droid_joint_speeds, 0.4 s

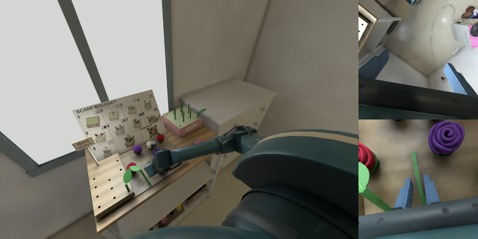R joints 45 44 -79 109 -155 68 68, 460 -157 23, 49 5 -87, 10 -100 0, 23. L joints 121 87 -89 133 115 -112 79, 268 337 359, 0 -1 -100, -48 88 -1, 110. Torso joints 414. Base. Head -36 37. Camera 100 -51 596, 65 -46 -60, -58 -81 0

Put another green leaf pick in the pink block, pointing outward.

[0.00, 0.01, 0.00, 0.01, 0.00, 0.00, 0.00, 0.98, 0.00, 0.00, 0.00, 0.00, 0.00, 0.00, 0.00, 0.00, 0.000, 0.000, 0.000, 0.000, 0.00, 0.00]
